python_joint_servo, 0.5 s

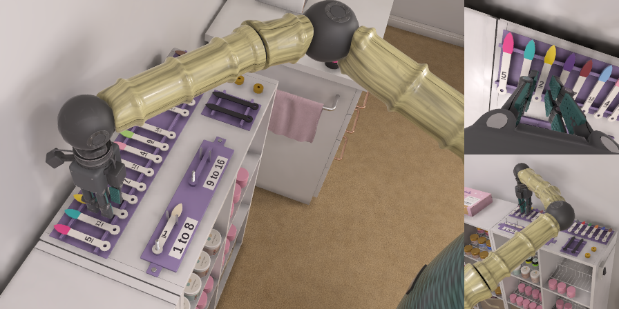R joints 100 3 85 79 101 88 -124, 741 244 40, 0 0 -100, 32 -95 0, 24. Torso joints 557. Camera 289 515 862, 33 -51 -79, -77 -63 9
arm.servo_j([1.753, 0.051, 1.485, 1.373, 1.768, 1.530, -2.160])
arm.gripper.move(0.024)
torso.move(0.557)

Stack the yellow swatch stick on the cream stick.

arm.servo_j([1.742, 0.049, 1.475, 1.376, 1.758, 1.519, -2.164])
arm.gripper.move(0.019)
